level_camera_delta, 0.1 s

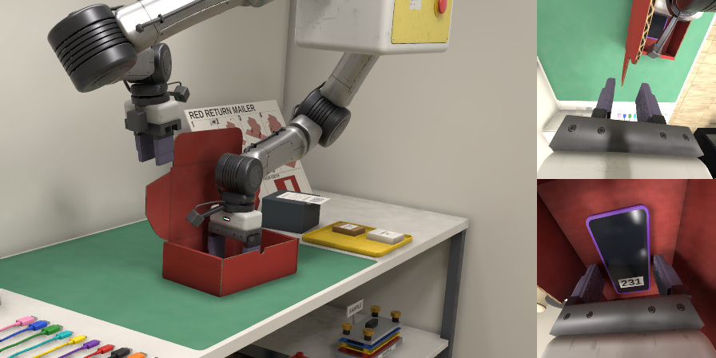R -37 511 1703, -1 100 1, -77 -1 63, 77. L -190 300 1636, 11 99 13, 78 -1 -63, 34. Camera 546, 1 20 98, 100 -7 0

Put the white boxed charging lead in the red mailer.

R508454503500504500500 L500500500
